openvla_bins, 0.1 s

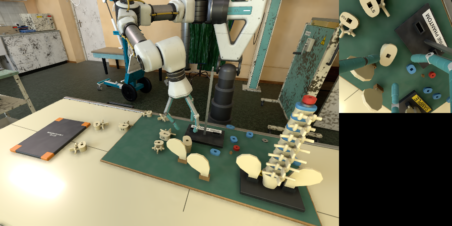R 75 49 662, 24 82 52, 97 -23 -10, 68, tips 0 -41 199, 35 20 199, -35 20 199. Base. Camera 1253, -1 -86 -52

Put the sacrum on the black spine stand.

128 130 129 128 128 128 99 128 128 128 128 128 128 128 128 128 128 128 128
